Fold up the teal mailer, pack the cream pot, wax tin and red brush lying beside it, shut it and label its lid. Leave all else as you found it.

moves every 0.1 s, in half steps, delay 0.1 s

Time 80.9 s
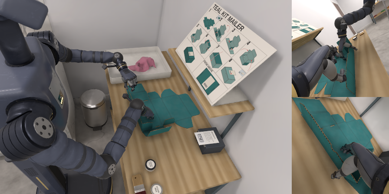C547 R512724413486599493569515571090t515493624i521600625m504597624r488600622l472599605e475685326 L491703449527585455456553573030t516484608i516423608m506457574r490460566l479461560e394672483

Rt499502501 L501574511493514495500t501491497i501508498m500500497r500500498l500500498
L526552518t501486496i502512496r500500497l501500497
L547524525t500503500i500497500m500500501r500500501l501500500
Rt500503500 L561510521r500500502l500500501
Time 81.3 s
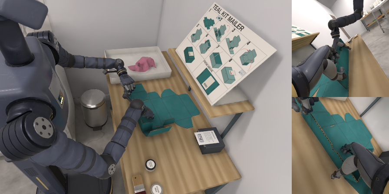C547 R512724413486599493569515571090t515493625i521600625m504597624r488600622l472599605e475685325 L492713451527582449465558574015t516474605i517432606m506457572r490460564l479461558e401676479

Rt500503500 L566506508l500500502
L566504492t498505500
Rt500499500 L561506474t498503500
L550506457e534506486
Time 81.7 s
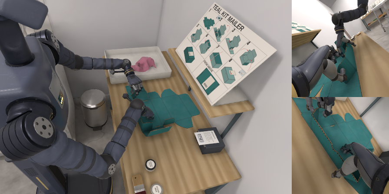C547 R512724413486599493569515571087t515496625i521600625m504596624r488600622l472599605e475685325 L504714450527582449465557574030t517485607i516423608m506457574r490460566l479461560e413677476

Rt500499500 L533506448
L514506445t499499499
L499504448
Rm503521500 L490504460
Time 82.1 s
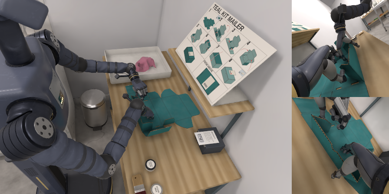C547 R512724413486599493569515571089t515494624i521600625m504596624r488600622l472599605e475685325 L509714438527582450465557574030t515485607i516423608m506457574r490460566l479461560e414680473

L488504473t500499499
Rm503521499 L489506483
Rt500501500 L494506492t501500499
Lt501500499
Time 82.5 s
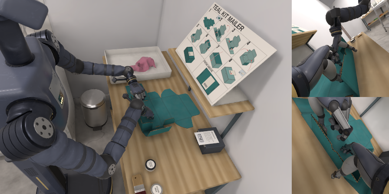C547 R512724413486599493569515571089t515494624i521600625m504597624r488600622l472599605e475685325 L505714432527582450465557574029t515483607i516423608m506457574r490460566l479461560e410681473

hold
L506504503t502500500
Lt502501500
L510502506
L525496516
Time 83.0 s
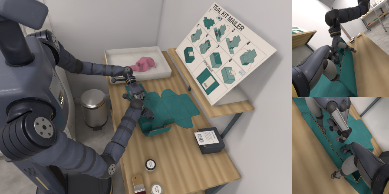C547 R512724413486599493569515571090t515494624i521600625m504597624r488600622l472599605e475685325 L505714432527582450465557574029t515483607i516423608m506457574r490460566l479461560e410681473

L539488531
Rt499502500m503520500 L545484551
L542486570504498503500
Rm503519500 L534492588516494505500
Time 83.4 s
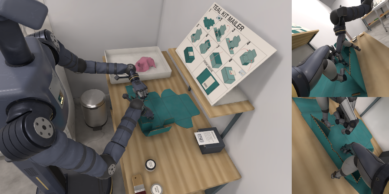C547 R512724413486599493569515571089t515495624i521600625m504597624r488600622l472599605e475685325 L512710439527582450465557574029t517484607i516423608m506457574r490460566l479461560e418678475

L531498599529490507500t499500500
L532508601533490507500
L537522594534490509500
Rt499500500 L545544580534488509500
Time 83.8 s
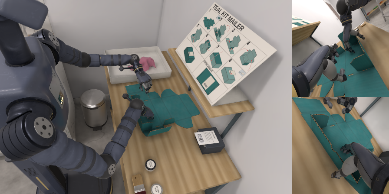C547 R512724413486599493569515571088t515495624i521600625m504597624r488600622l472599605e475685325 L517710460526592469458539582029t516484607i516423608m506457574r490460566l479461560e423670481

Rm504519501 L554564562534488509500
L556584536534488509500e552490483
Rt499500501 L550586516532490508500
L532566505
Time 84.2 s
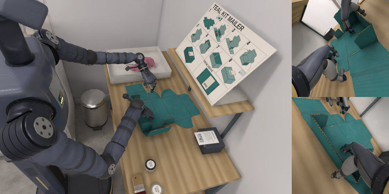C547 R512724413486599493569515571088t515495624i521600625m504596624r488600622l472599605e475685326 L526724472520598495449515584029t516484607i516423608m506457574r490460566l479461560e434668478

L515540499507498501500
L507524496
Rm503519500 L507516492500500500500
Rt500502500 L510510490
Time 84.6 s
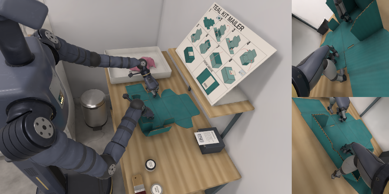C547 R512724413486599493569515571090t514493625i521600625m505596624r488600622l472599605e475685325 L529730471520598501447510584029t516484607i516423608m506457574r490460566l479461560e436669476

Rm502519500 L510506490
L510500490
L510494493
L510488493496500500500t501497499
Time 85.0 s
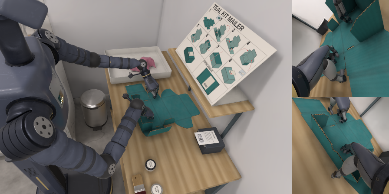C547 R512724413486599493569515571088t515495624i521600625m504596624r488600622l472599605e475685325 L529730470520598501447509584031t515486608i516423608m506457574r490460566l479461560e436669476

Rt500501500 L510486493495500498500
Rm503520500 L510482490495500498500
L511478487494500497500t502496498
L515474481492500498500t502495497
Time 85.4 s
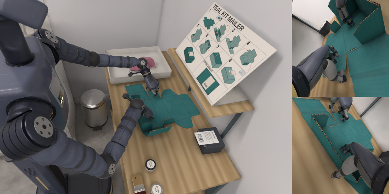C547 R512724413486599493569515571088t515495624i521600625m504596624r488600622l472599605e475685325 L529726470521598500447512584031t515486608i516423608m506457574r490460566l479461560e435668477

Rm504520500 L516472475489500497500
L519472467489500497500t501495497
L519482463489502497500
Rt501500500 L519492463487506500500
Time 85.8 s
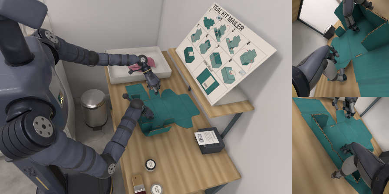C547 R512724413486599492569515571088t515495624i521600625m504597624r488600622l472599605e475685325 L531717465524597494448518583026t516481606i516423608m506457574r490460566l479461560e434668478

L518502465485508501500
L519510467486506499500t501502501
Rt499500500 L519518467486502494500t500504501
L520528457482500492500t500505502
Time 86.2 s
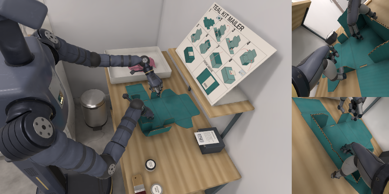C547 R512724413486599493569515571089t516494624i521600625m504597624r488600622l472599605e475685325 L534714457525595484452527583024t517478605i516423608m506457574r490460566l479461560e437670474

L522538452482500492500t499507502
Rm504518501 L525542450488500495500
L523544458t500503500
Rt498501500 L517544473502500504500t500501500
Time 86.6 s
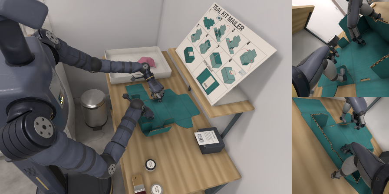C547 R512724413486599493569515571089t516494624i521600625m504596624r488600622l472599605e475685325 L538721446530592475453537581030t516485607i516423608m506457574r490460566l479461560e440674467

L513538486505500504500
L509524495
Rm503519500
Rm503519501
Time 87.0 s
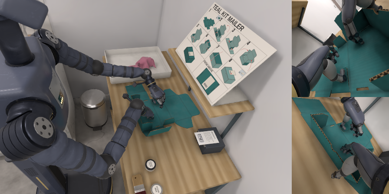C547 R512724413486599493569515571089t515494624i521600625m504596624r488600622l472599605e475685326 L539726443529593478453534581030t516485607i516423608m506457574r490460566l479461560e442674465

Rt499500501 Lt500500499
L506506508502500504500
L512488518510500506500t500499499
Rt500503500m503519500 L516468534516500509500
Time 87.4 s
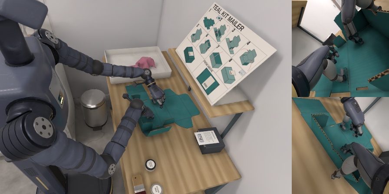C547 R512724413486599493569515571090t514493624i521600625m504596624r488600622l472599605e475685325 L539726443527594480452532582029t516484607i516423608m506457574r490460566l479461560e442673466

L513464550524500515500e515460537
Rt501502500 L506468558524502519500
L499464557516506521500t500501500
L494460553511508524500
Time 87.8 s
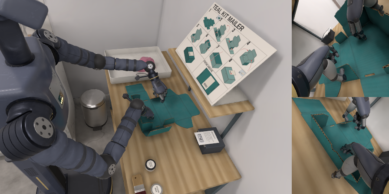C547 R512724413486599493569515571088t515495624i521600625m504596624r488600622l472599605e475685325 L539717454517598495451513586028t516483607i516423608m506457574r490460566l479461560e446664473

L492458549507510526500
Rm502520500 L492464545506510524500
L499482528503506514500
Rt499500500
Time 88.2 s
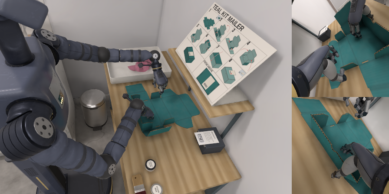C547 R512724413486599493569515571088t515495624i521600625m504596624r488600622l472599605e475685325 L536708462502600499455501589029t516484607i516423608m506457574r490460566l479461560e451657475

hold
hold
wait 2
L507510505
Rt499500500m503521499
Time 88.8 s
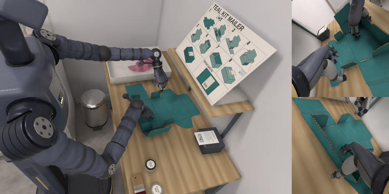C547 R512724413486599493569515571088t515495624i521600625m504596624r488600622l472599605e475685326 L536708463500600500456500590029t516484607i516423608m506457574r490460566l479461560e452656475

hold
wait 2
Lt501502505i499495507m500500507r500500502
Lt502510513i501485515m499494525r499501516l501503508
Rt500500501 Lt501520516i502477515m498470545r498483544l500497531
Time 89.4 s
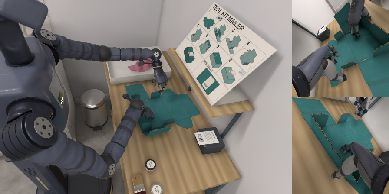C547 R512724413486599493569515571089t515494624i521600625m504597624r488600622l472599605e475685325 L536708463500600500456500590032t517485610i516419613m506457579r490461568l479461560e453656475

Lt498524510i504479507m498445541r497447552l496469546
Lt498516503i504490501m499450522r498442535l492439533
Rm504520500 Lt498508500i503496500m501468505r499457510l491443510
Rt500502500 Lt499503499m500486499r500478498l498471497
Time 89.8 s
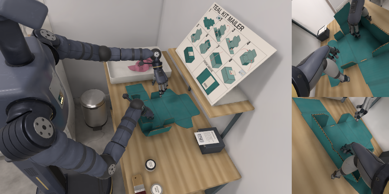C547 R512724413486599493569515571091t515493624i521600625m504597624r488600622l472599605e475685325 L536708463500600500456500590096t516510623i520395624m504403626r487409624l473417609e453656475

Rt500503500 Lr500489498l501490496
Rm503519500 Lt500501500m500497500r500494499l501495497
Ll500496498
L507508505t500490501i500509501m500506500r500505500l500505502
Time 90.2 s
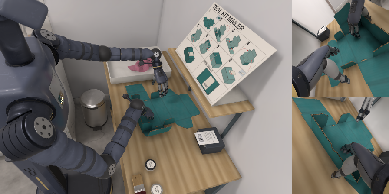C547 R512724413486599493569515571088t515495624i521600625m504597624r488600622l472599605e475685325 L536708463500600500456500590096t515512623i521394624m504394625r487394622l473400604e453656475

L506512503t500490502m500505500r500505500l500505502
L508514502t500492501i500507501m500505500r500505500l500502501
L506516503t500494500i500506500m500505500r500505500l500502501
Rt500500501 L507514505t500496500i500506500m500505500l500509503
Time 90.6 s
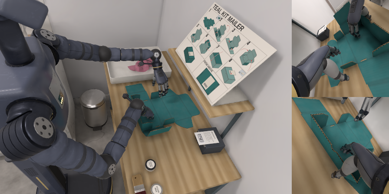C547 R512724413486599493569515571088t515495624i521600625m504597624r488600622l472599605e475685326 L536709463500600500456500590086t515502625i521403625m504399625r487399622l472402606e453656474

L506516506t500496500m500505500r500505500l500500501
L506514503t500495500i500505500m500505500r500505500l500503501
L506514503i500506500m500505500r500505500l500509501
Rt500501500m503519501 L505514504t500496500i500506500m500505500r500505500l500511502
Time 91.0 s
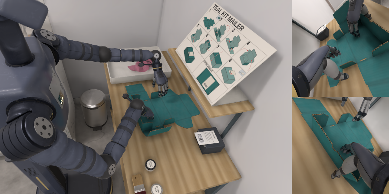C547 R512724413486599493569515571090t515494625i521600625m504597624r488600622l472599605e475685325 L536711463500600500456500590072t515496625i521411625m504406625r487406622l472408608e453657474

L506516506t500496500i500505500m500505500r500505500l500508501
Rt500501499 L506516506t500496500i500505500m500505500r500505500l500506500
L506514503t500496500i500505500m500505500r500505500l500505500
L506514503t500496500i500505500m500505500r500505500l500505500
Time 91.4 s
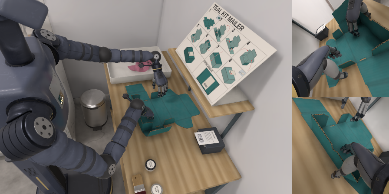C547 R512724413486599493569515571088t515495624i521600625m504596624r488600622l472599605e475685325 L536713463500600500456500590061t515491624i521418625m504413625r487412622l472421609e453657473

L506514503t500496500i500505500m500505500r500505500l500506500
Rt499501500 L506514503t500496500i500505500m500505500r500505500l500505500
L506514503t500496500i500505500m500505500r500505500l500505500
L506514503t500496500i500505500m500505500r500505500l500505500
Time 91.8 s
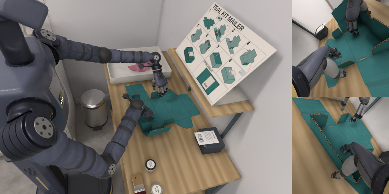C547 R512724413486599493569515571088t516495624i521600625m504596624r488600622l472599605e475685326 L536714463500600500456500590051t515487624i521424625m504418625r488418622l472427609e453657473

Rt499500501m502520500 L505516504t500496500i500505500m500505500r500505500l500505500
L505516504t500496500i500505500m500505500r500505500l500505500
L506514503t500495500i500505500m500505500r500505500l500505500
L506514503500502500500t500495500i500505500m500505500r500505500l501505500
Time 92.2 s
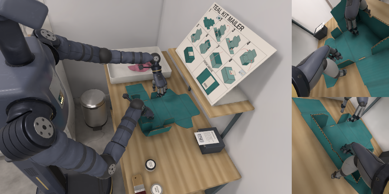C547 R512724413486599493569515571090t515493624i521600625m504596624r488600622l472599605e475685325 L535716463500600500456500590039t515482625i521431625m504425625r488425622l472433609e454658472

L506514503t500495500i500505500m500505500r500505500l501505500
Rm503520500 L505514504t500495500i500505500m500505500r500505500l500505500
Rt500502500 L505514504t500495500i500505500m500505500r500505500l500505500
L506512506t500495500i500505500m500505500r500505500l500505500
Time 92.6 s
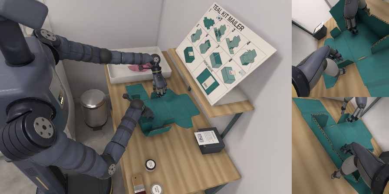C547 R512724413486599493569515571090t515493624i521600625m504597624r488600622l472599605e475685325 L535717463500600500457500590028t515477625i521436625m504431625r488431622l473439609e454658472

Rt500502500 L507510505t500494500i500505500m500505500r500505500l500505500
Lt500494500i500505500m500505500r500505500l500505500
L506506503t500495500i500505500m500505500r500505500
Lt500494500i500505500m500505500r500505500
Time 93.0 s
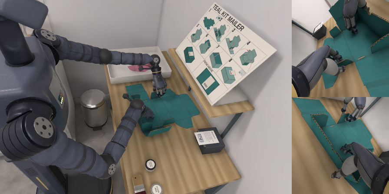C547 R512724413486599493569515571088t515495624i521600625m504596624r488600622l472599605e475685325 L535718463500600500457500590013t515469625i521443626m504438625r488438622l472446609e454658471

Lt500494500i500506500m500505500r500505500
Lt500494500m500505500r500505500
Lt500494500m500505500r500505500
Rt500500501 Lt500499499m500505499r500506500
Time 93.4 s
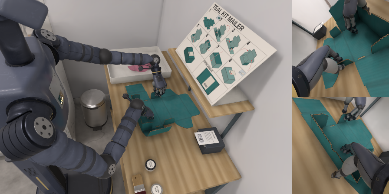C547 R512724413486599493569515571088t515495624i521600625m504597624r488600622l472599605e475685326 L535718463500600500457500590002t515463625i521448626m504444626r488444622l472447609e454658471

Lt500493498i500506498m500501499r500507499l500504500
Lt501484494i500510496m500501498r500503499
Lt503475490i499512495m500503498r501504498
Rt500502500 Lt503474489i498512495m500504498
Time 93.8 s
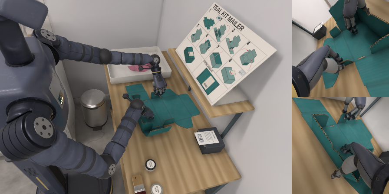C547 R512724413486599493569515571090t515493625i521600625m504597624r488600622l472599605e475685325 L535718463500600500457500590000t515463625i522450625m504447624r487447622l472451609e454658471

hold
Lt503476490i499513494
hold
hold
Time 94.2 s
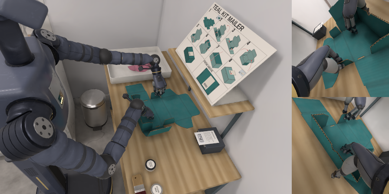C547 R512724413486599493569515571088t515495625i521600625m504597624r488600622l472599605e475685326 L535718463500600500457500590000t514462624i519450625m504447624r487447622l472451609e454658471

L504504503
L501500502502500499500
L496498502502502499500
Rm503521500 L493494499501504497500
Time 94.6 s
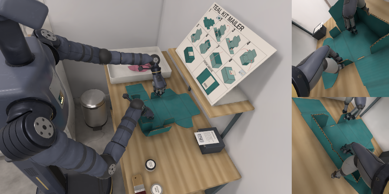C547 R512724413486599493569515571088t515495625i521600625m504596624r488600622l472599605e475685326 L535718463501600501457499590000t514462624i520450625m504447624r487447622l472451609e452659472

L487494498501504497500
L485494497501504497500
Rm502522499 L484494495499504498500
L484494495500504496500
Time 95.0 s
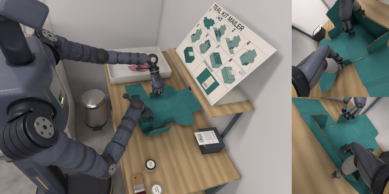C547 R512724414486599493569515571088t515495624i521600625m505596624r488600622l472599605e475685326 L531716462504600503461499592000t514461624i520449626m504448624r488448622l472451609e446662476

L485494492502504492500
L485496492503504489500
Rt500500499m500521499 L487498493504502486500
Rm499521500 L489502492505500484500
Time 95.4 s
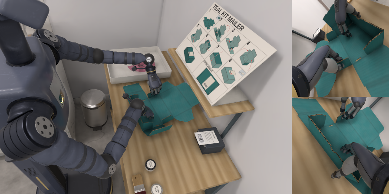C547 R512724414485599493568515571089t515495624i521600625m506597624r488600622l472599605e475685325 L528715461512599506463499593000t514461624i520449626m504448624r488449621l472451609e438664479

L487502493507500483500e454508520
Rt500500501 L487504493507500483500t506477490i500515494r500502499
Rt500500501m499521500 L487506493505502484500
Rm499520500 L488508495505502484500
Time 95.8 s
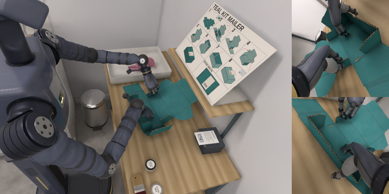C547 R512724414485599493568515571090t515493624i521600625m505597624r488600622l472599605e475685325 L526715460526596511463499593000t514461624i521449626m504448624r488449621l472451609e429666483

L488510495505500484500
Rt500502501 L487510493505500484500
Rt500503501m498520500 L487512493507500483500
L488514495507502483500
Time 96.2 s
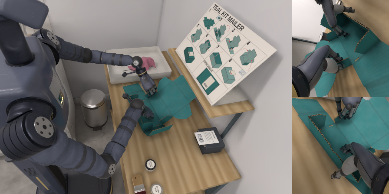C547 R512724414485599493568515572091t515493624i521600625m505597624r488600622l472599605e475685325 L523715459539591516463500593000t515461624i522449626m504448624r487449621l472451609e420668484

Rm498519500 L488514495505502484500
L488516495505500484500
L488518495506500486500
L488518495508500485500
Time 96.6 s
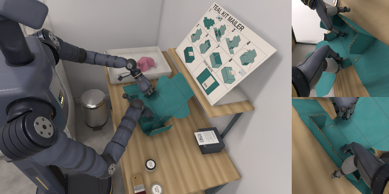C547 R512724414485599493568515572089t515495625i521600625m504598624r488600622l472599605e475685325 L521715459552583521463500593000t515461624i522449626m504448624r487449621l472451609e413669485

L488520495508502485500
Rt501501499 L488524495507502480500
Rm499518500 L486528494509500475500
L483530493511500474500t506477491i497516493
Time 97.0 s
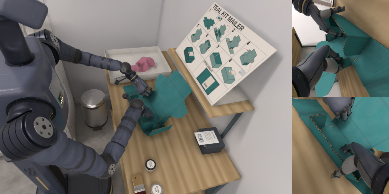C547 R512724414485599493568515572088t516496624i521600625m504598624r488600622l472599605e475685326 L519716458564572526463500593000t515461624i522449626m504448624r487449621l472451609e404671484

Rm499517501 L484530495510500476500
Rt499500500 L490528498507500483500
Rm499516501
Rt499499500 Lt506476490i493516493r500501500
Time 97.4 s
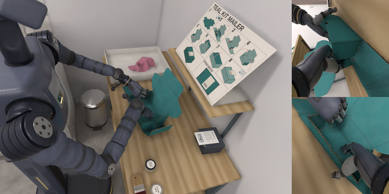C547 R511724414485599493568515572089t516495624i521600625m504598624r488600622l472599605e475685326 L516717457576558531462501593000t515462625i527450626m504449623r488449621l472451609e398673483

hold
Rt499500501 L504520503500502504500
Rm500515501 Lt509476490i499515494r501503499
Rt499501501m500515502
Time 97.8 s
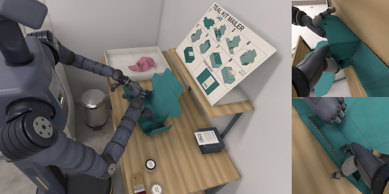C547 R512724414486599493568515572091t515493624i521600625m504598624r488600622l472599605e475685326 L516718457576558530463500593000t513462624i519450625m504449624r487449622l472451609e398672483

Rt499502501
hold
Rt500503500
Rm499515501
